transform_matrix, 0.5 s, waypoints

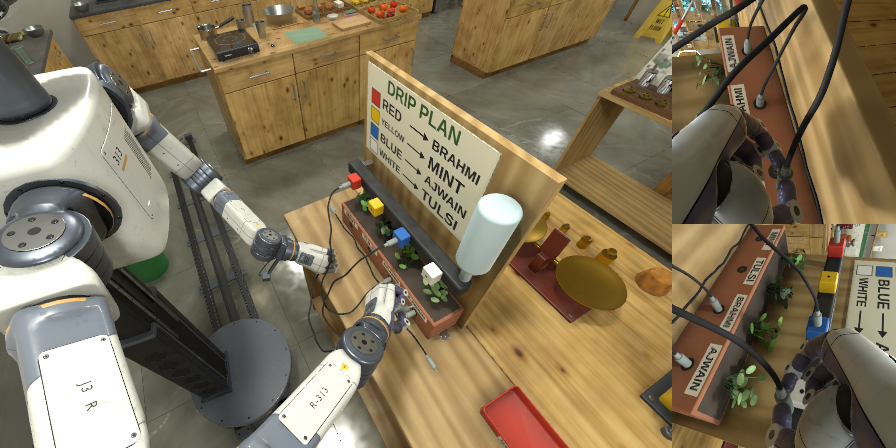R 545 -322 239, 77 -7 -64, 9 100 0, 2, tips 18 34 106, 20 58 108, 7 45 63, -10 43 56, -22 42 51. L 471 -28 62, 67 37 -64, -48 88 0, 3, tips 18 -34 106, 18 -58 109, 7 -45 62, -10 -42 56, -22 -42 51. Base. Camera 342 -554 885, 18 61 -77, 94 -34 -5
right matrix: -0.636 0.092 0.766 0.545 0.061 0.996 -0.069 -0.322 -0.769 0.003 -0.639 0.239; gripper: 0.002; thumb: 0.018 0.034 0.106; index: 0.020 0.058 0.108; middle: 0.007 0.045 0.063; ring: -0.010 0.043 0.056; little: -0.022 0.042 0.051
left matrix: -0.563 -0.478 0.675 0.471 -0.305 0.878 0.368 -0.028 -0.768 0.002 -0.640 0.062; gripper: 0.003; thumb: 0.018 -0.034 0.106; index: 0.018 -0.058 0.109; middle: 0.007 -0.045 0.062; ring: -0.010 -0.042 0.056; little: -0.022 -0.042 0.051
base: 0.000 0.000 0.000

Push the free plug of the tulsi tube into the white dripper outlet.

right matrix: -0.650 -0.121 0.750 0.572 -0.077 0.993 0.092 -0.278 -0.756 0.002 -0.654 0.243; gripper: 0.000; thumb: 0.018 0.039 0.103; index: 0.020 0.051 0.104; middle: 0.007 0.045 0.062; ring: -0.010 0.044 0.055; little: -0.021 0.041 0.051
left matrix: -0.645 -0.158 0.747 0.537 -0.104 0.988 0.119 -0.040 -0.757 -0.001 -0.654 0.049; gripper: 0.000; thumb: 0.020 -0.052 0.096; index: 0.023 -0.040 0.097; middle: 0.007 -0.044 0.063; little: -0.021 -0.042 0.051
